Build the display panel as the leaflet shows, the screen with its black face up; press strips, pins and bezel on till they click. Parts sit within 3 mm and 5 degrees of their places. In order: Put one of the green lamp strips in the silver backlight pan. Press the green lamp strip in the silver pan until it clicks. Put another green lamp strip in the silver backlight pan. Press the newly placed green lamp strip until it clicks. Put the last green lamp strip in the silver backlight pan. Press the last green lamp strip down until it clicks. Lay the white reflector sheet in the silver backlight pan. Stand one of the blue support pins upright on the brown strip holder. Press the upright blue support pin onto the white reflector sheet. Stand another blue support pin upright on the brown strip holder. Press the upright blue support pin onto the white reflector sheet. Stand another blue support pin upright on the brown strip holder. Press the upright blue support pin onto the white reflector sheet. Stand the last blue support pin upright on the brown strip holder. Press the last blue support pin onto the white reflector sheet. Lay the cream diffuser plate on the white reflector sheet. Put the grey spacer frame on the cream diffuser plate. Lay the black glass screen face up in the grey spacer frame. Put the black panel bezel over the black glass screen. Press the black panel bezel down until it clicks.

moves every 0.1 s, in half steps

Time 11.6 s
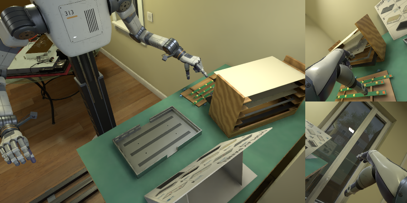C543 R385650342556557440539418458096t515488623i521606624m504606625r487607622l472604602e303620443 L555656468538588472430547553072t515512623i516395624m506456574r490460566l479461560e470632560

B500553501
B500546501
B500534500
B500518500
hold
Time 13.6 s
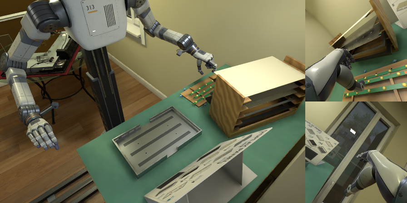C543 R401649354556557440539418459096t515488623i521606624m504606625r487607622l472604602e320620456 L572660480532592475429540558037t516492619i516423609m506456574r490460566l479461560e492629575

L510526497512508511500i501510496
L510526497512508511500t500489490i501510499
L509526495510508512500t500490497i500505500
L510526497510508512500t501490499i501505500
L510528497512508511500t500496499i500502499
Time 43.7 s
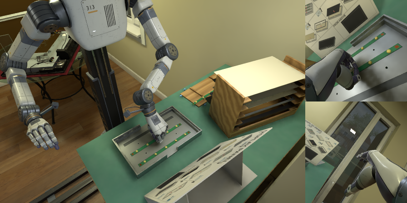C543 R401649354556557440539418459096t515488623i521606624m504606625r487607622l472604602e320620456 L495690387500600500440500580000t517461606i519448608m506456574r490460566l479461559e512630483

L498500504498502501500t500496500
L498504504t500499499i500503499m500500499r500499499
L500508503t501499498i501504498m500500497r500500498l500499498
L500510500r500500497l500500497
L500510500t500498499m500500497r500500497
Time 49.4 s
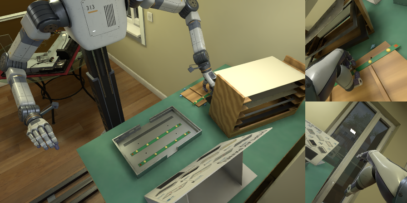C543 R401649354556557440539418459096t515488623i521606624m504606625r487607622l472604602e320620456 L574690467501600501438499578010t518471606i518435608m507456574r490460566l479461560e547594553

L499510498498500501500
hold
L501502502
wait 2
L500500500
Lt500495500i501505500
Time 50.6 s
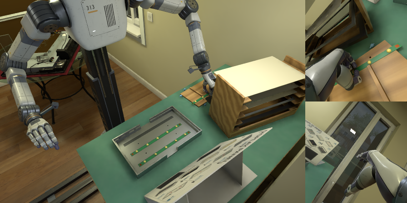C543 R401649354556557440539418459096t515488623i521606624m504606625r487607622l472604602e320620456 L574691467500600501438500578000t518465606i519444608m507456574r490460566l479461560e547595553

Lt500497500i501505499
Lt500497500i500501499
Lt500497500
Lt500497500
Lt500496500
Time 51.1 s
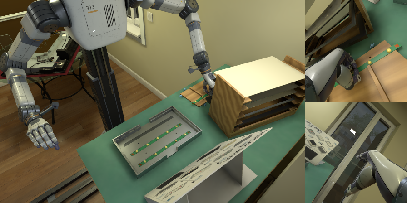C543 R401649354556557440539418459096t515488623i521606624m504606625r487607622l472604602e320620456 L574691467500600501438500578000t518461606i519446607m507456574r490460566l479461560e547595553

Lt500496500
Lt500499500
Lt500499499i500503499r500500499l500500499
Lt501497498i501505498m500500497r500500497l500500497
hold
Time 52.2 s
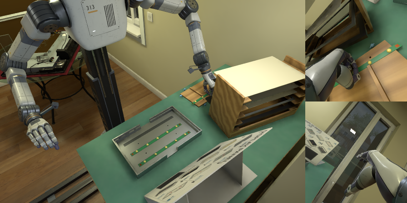C543 R401649354556557440539418459096t515488623i521606624m504606625r487607622l472604602e320620456 L574691467500600501438500578000t518459605i519447607m507456568r490460560l479460554e547595553

L498496501t500512502i498488501m500500502r500500504l500500502
L497494503t500511502m500500502l500500503
L497498503m500500502r500500502l500500503
L497500505t500502499m500500502r500500502l500500502
L497504503t500501499m500500502l500500502
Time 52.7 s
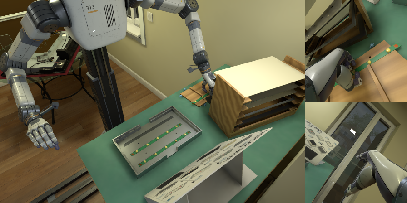C543 R401649354556557440539418459096t515488623i521606624m504606625r487607622l472604602e320620456 L574690468500600501438500578010t518471607i517435608m506456572r490460565l479460559e547594553

L498506501m500500502r500499501
hold
L502504499m500500502
hold
hold
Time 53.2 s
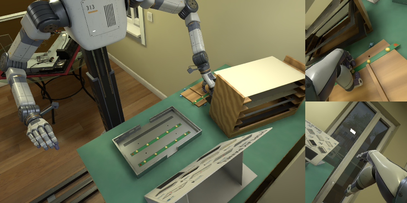C543 R401649354556557440539418459096t515488623i521606624m504606625r487607622l472604602e320620456 L573691468500600501438500578011t518471606i518436607m506456575r490460566l479460560e547595553

hold
L500502500i500499500
hold
Li500499501
L500502500
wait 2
Lt500495500i500504501
hold
Li501505500
L500504503500500500500t500498500i501505500
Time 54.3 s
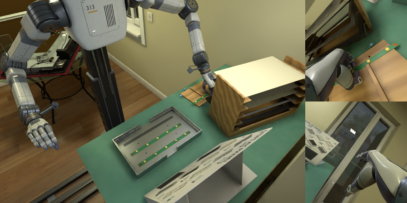C543 R401649354556557440539418459096t515488623i521606624m504606625r487607622l472604602e320620456 L573691468500600500438500578004t518467606i518440608m507456575r490460566l479460560e547595553

Li501505500
Lt500502500i500504500
Lt500500499i500501499m500500499
Lt500497498i500502498m500500497r500500497l500500498
Li500503498
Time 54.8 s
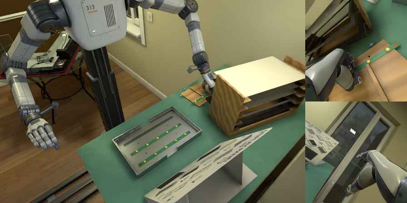C543 R401649354556557440539418459096t515488623i521606624m504606625r487607622l472604602e320620456 L573691468500600500438500578003t518467606i518442607m507456573r490460565l479460559e546595553

Lt500496499i500504499m500500497l501500497
Lm500500497r500500497
Lm500500497l501500498
Li501505498m500500497r499500497l500500498
hold
Lm500500497r500500497l500500498
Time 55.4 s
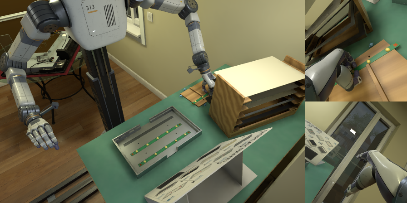C543 R401649354556557440539418459096t515488623i521606624m504606625r487607622l472604602e320620456 L573691468500600500438500578003t518467606i518442608m507456568r490460560l479460555e547595553

hold
L498498501m500500497r500499497l500499498
L498488501
L497474500m500499497l500499498
L491460495
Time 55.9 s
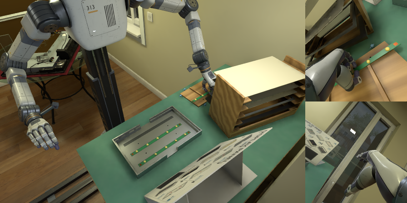C543 R401649354556557440539418459096t515488623i521606624m504606625r487607622l472604602e320620456 L573688468500600500438500578003t518467607i519442608m507455563r490459557l478459552e547593554

L476454486r500499499l500499499
L460452479
L444458468
L434468463t501496497r499498499
L422482457
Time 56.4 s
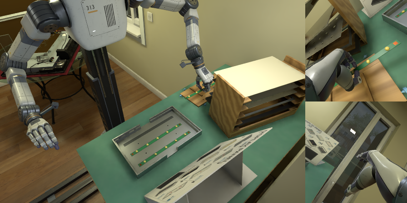C543 R401649354556557440539418459096t515488623i521606624m504606625r487607622l472604602e320620456 L560678461500600500438500578004t518467607i519442608m507455563r490457556l478458551e547591555

L412494455
L410498452500502500500e498540463
L410500452e497542458
L409500450e494548454
L407502451e490554449
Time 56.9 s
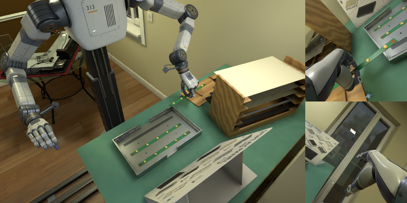C543 R401649354556557440539418459096t515488623i521606624m504606625r487607622l472604602e320620456 L537677449500600500438500579004t518467607i519442608m507455563r489457556l478458551e546602546

L411500451500502500500
L413500449
L412500445
L416500440
L422500435500502500500e472548420
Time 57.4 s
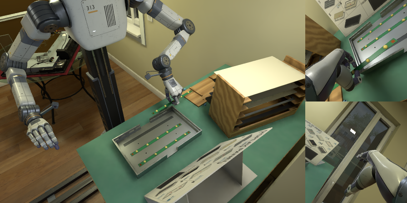C543 R401649354556557440539418459096t515488623i521606624m504606625r487607622l472604602e320620456 L515677435500600500439500579004t518467607i519442608m507455563r489457556l478458551e541616530

L425502432e471540416
L428502427
L431502424
L435500422500502500500
L436500420e455522413
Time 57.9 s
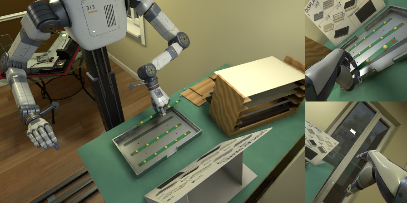C543 R401649354556557440539418459096t515488623i521606624m504606625r487607622l472604602e320620456 L497678416500600500440500580004t518467607i519442608m507455563r489457556l478458551e531626508

L440508425t499496498e455516418
L448516432e454512430
L457530447
L467538459
L480542475
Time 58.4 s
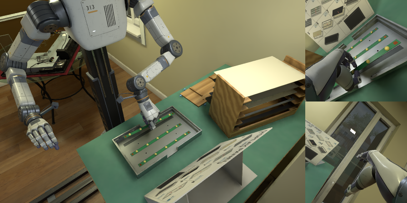C543 R401649354556557440539418459096t515488623i521606624m504606625r487607622l472604602e320620456 L486684402500600501440500580003t518467607i519442608m507455563r489457556l478458551e519630492

L489538486
L495530494
L497520497
hold
hold
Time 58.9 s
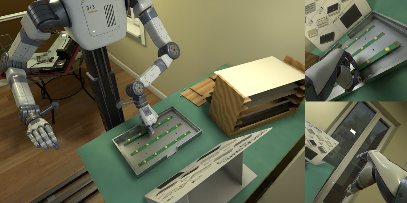C543 R401649354556557440539418459096t515488623i521606624m504606625r487607622l472604602e320620456 L485690400500600500440500580003t517467607i519442608m507455563r489457556l478458551e515632490

hold
L500502500
L500504500
L502508499498498501500
L502508499
L500508500
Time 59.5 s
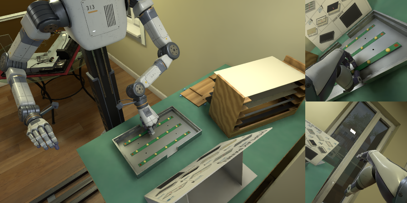C543 R401649354556557440539418459096t515488623i521606624m504606625r487607622l472604602e320620456 L485691400500600499440500580003t517467607i519442608m507455563r489457556l478458551e515632491

L500506500
L500506500
hold
L500504500
hold
hold
L500500500
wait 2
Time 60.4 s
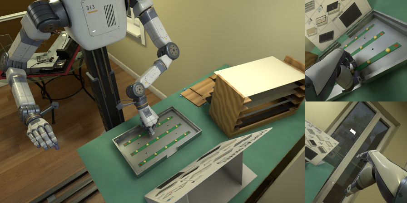C543 R401649354556557440539418459096t515488623i521606624m504606625r487607622l472604602e320620456 L485692400500600499440500580003t517467607i519442608m507455563r489457556l478458551e515632491

hold
Lt500498499i500503499
Lt500499500i500501500
Lt500502500i500498500
Lt500504501i500496500
Lt500503500
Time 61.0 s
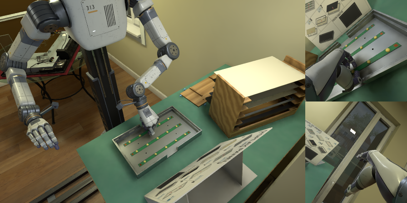C543 R401649354556557440539418459096t515488623i521606624m504606625r487607622l472604602e320620456 L485692400500600499440500580006t517469607i518441608m507455563r489457556l478458551e515632491

Lt500501500
hold
L500498500
L500496500
L502492499i500499500m500501502r500501502l500501501
L502492499m500501506r500502504l501502503
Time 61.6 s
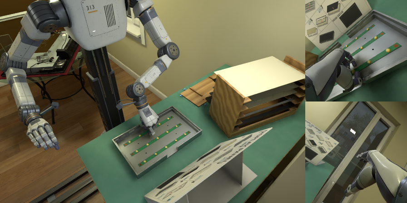C543 R401649354556557440539418459096t515488623i521606624m504606625r487607622l472604602e320620456 L485691400500600500440500580008t517469607i518438608m507455563r490457556l478458551e515632491

Lt500499500m500502507r501503505l501502506
Lm500501507r500501506l500500504
Lm500500506r500500504l500500502
Lr500499503l500500502
Lt500497500i500504500r500500503l501501503
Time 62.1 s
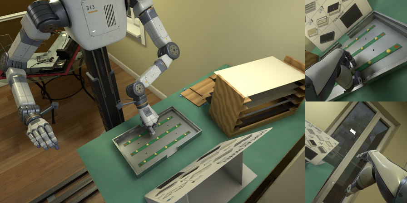C543 R401649354556557440539418459096t515488623i521606624m504606625r487607622l472604602e320620456 L485690400500600500440500580007t518469607i518437608m507457573r490459563l478460557e515632491

Lt500495500i500505500r500501503
Li500505500
Li501505500
Li501505500
Lt500499500i501505500
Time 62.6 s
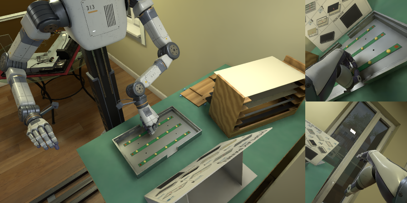C543 R401649354556557440539418459096t515488623i521606624m504606625r487607622l472604602e320620456 L485690400500600499440500580000t518464607i519445608m507457574r490460566l479461559e515632491

Lt500501499i500502499
Lt500497497i500504497m500500499r500500498l500500499
Lt501492495i501508495m500500497r500500497l500500497
L498500504500498500500t501489495i502510495r500500497l501500497
L498500507503498500500t501492497i501507497m500500497r500500497l501499497
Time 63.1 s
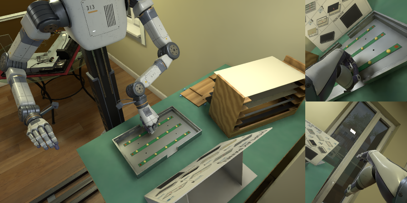C543 R401649354556557440539418459096t515488623i521606624m504606625r487607622l472604602e320620456 L485690400500600499439500580000t518461605i520450606m507457571r490460564l479461557e515632491

L498502504t501496499i501503499m500500497r500500497l501499498
L500504500t500499500i500501500m500500497r500500497l500500498
L500508500i499500500m500500497r500500497l500500498
L498512501m500499498r500499498l500499498
L498510504t500499499r500498499l500499500
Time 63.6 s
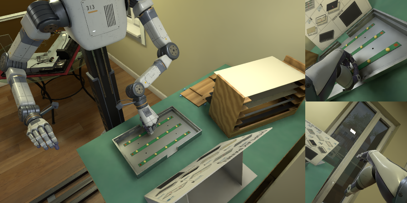C543 R401649354556557440539418459096t515488623i521606624m504606625r487607622l472604602e320620456 L485692401500600501439499579000t517461606i520450607m507456567r490460559l479460554e514633491

L497508505m500500501r500499500l500500501
L501506502t500496498i500504499r500499501
L503508497t501492496i501508496m499500500
L503510497t502490495i502509495m500500498r500499498l500499498
L501514502t502489495m500500497
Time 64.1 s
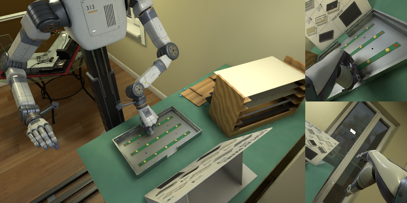C543 R401649354556557440539418459096t515488623i521606624m504606625r487607622l472604602e320620456 L485692401500600500439500579000t517461605i520451606m506456567r490458559l478459554e514633491

L503520503i502508495m500500497
L503524503m500499498r499499498l500499498
L503528503t502491496i502507496m500499498r499499498
L501528502t502489495i502508495m500499498
hold
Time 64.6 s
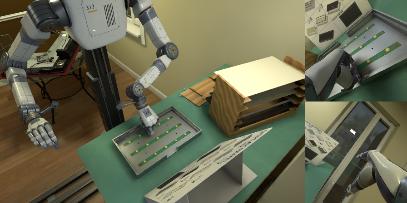C543 R400649354556557440539418459096t515488623i521606624m504606625r487607622l472604602e320620456 L485692400500600499439501579000t517461604i520450605m507455563r490457556l478458551e514633491

Li502508496
L501528502
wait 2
L501512502t502487494i502511494m500500501
L501492502504500499500t503480489i504517489
L501464502t504478485i505520485e515488496
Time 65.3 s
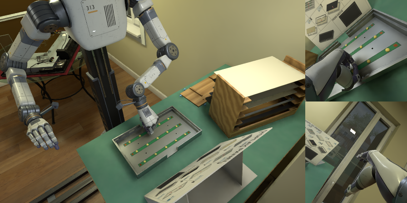C543 R401650354556557440539418458096t515488623i521606624m504606625r487607622l472604602e320620456 L485691401500600500439500579000t517460606i520450607m507455563r490457556l478458551e514633491

L501432502500500500500t504477484e521482494
L500416503498500501500t504477483i505520483e522480492
L498420504498500501500i505519484e519484492
L500434500t504480486i504517486e515486490
L500454497500500500500e508488491
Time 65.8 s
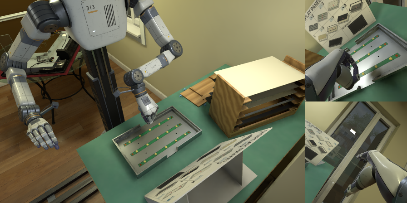C543 R401649354556557440539418459096t515488623i521606624m504606625r487607622l472604602e320620456 L485673401499600499439501579000t517459606i520450607m507455563r490457556l478458551e519629490

L500474497t503484489i503514489m500500498r500499498l500500499
Lt503487492i503511492m500499497l500499498
Lt502491494i502507494r500499498
Lt501495496i501504497m500499498r500499498l500499498
Lt501500498i501499499m500499498
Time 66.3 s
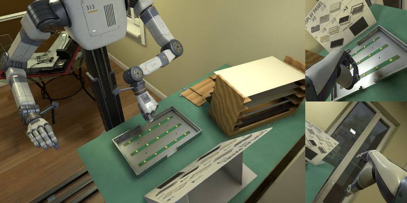C543 R401649354556557440539418459096t515488623i521606624m504606625r487607622l472604602e320620456 L485671401499600499439501579000t517460606i520450607m507453560r490456553l477457549e519628489

Lt501501499m500501502r500500501l501501501
Lt500500499i500499500m500502505r500501504l502502504 B500501500
Lm500502506r500502505l501502505 B500510500
Lt501495498i501504498m500501506r500502505l501502504 B500525500
Lt503486492i503512492 B500539500
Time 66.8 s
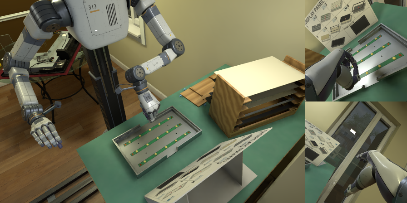C543 R405650357557557441539418458096t515488623i521606624m504606625r487607622l472604602e323620459 L489671404500600499439501579000t517460605i521449607m507456566r490459559l478459553e523628492

Lt503483489i503515489m500500499r500499499l500500499 B500545500
Lt502488493i502510493m500500497r500499497l500499498 B500540500
Lt502494496i502505497 B500527500
Lt501499499i501501500m500500497r500499498l500499498
Lt500502500i500498501r500499498l500499498
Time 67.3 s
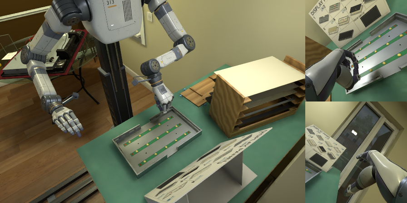C543 R419649368556557440540418459096t515488623i521606624m504606625r487607622l472604602e337620470 L502671415499600498439501579000t517460605i522450606m507456563r490457556l478458551e537628503

Lm500499500r499500500l501500500
Lm500500503r500501502l501501502
Lt501494496i501505496m500500504r500501504l501502504
Lt503484490i503514490
Lt504479485i504518485m499500500r500499500l500499500
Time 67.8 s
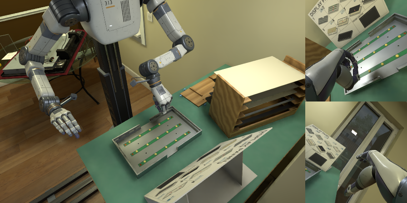C543 R418649367556557440540418459096t515488623i521606624m504606625r487607622l472604602e336620469 L502671414499600499439501579000t517459604i520449606m507456566r490458559l479460554e536628502

Lt503485490i502514490m500500497r500499497l500499498
Lt503489493i503510493
Lt502494496i501506496m500500497r500499498l500499498
Lt502498499i501502499m500499498r500500498l500500499
Lt501500501i501500500m500500499r500499498l500500499
